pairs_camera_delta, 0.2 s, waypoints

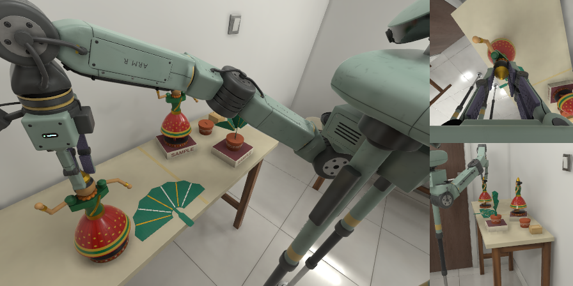R -260 59 393, -11 79 60, -32 -60 73, 27. Base. Camera 1377, 11 -79 -60

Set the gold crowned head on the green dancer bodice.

position x=+0 y=+1 z=+0 grip=+11
